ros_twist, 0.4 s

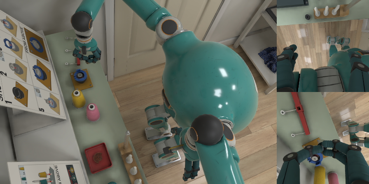R 435 -261 73, -1 2 -100, -96 28 1, 0, tips 0 -9 129, 12 6 130, -12 6 130. L 219 247 233, 0 0 -100, 0 -100 0, 126, tips 0 75 145, 12 -74 147, -12 -74 147. Base. Camera 462 362 989, -20 -41 -89, -96 26 9

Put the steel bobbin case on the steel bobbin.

right_twist: {linear: {x: 0.085, y: 0.106, z: -0.001}, angular: {x: -0.03, y: -0.40, z: 0.85}}
right_gripper: {position: 0.000}
right_thumb: {thumb_x: 0.000, thumb_y: 0.000, thumb_z: 0.000}
right_index: {index_x: 0.000, index_y: 0.000, index_z: 0.000}
right_middle: {middle_x: 0.000, middle_y: 0.000, middle_z: 0.000}
left_twist: {linear: {x: 0.000, y: 0.000, z: 0.000}, angular: {x: 0.00, y: 0.00, z: 0.00}}
left_gripper: {position: 0.126}
left_thumb: {thumb_x: 0.000, thumb_y: 0.000, thumb_z: 0.000}
left_index: {index_x: 0.000, index_y: 0.000, index_z: 0.000}
left_middle: {middle_x: 0.000, middle_y: 0.000, middle_z: 0.000}
cmd_vel: {linear: {x: 0.000, y: 0.000}, angular: {z: 0.000}}
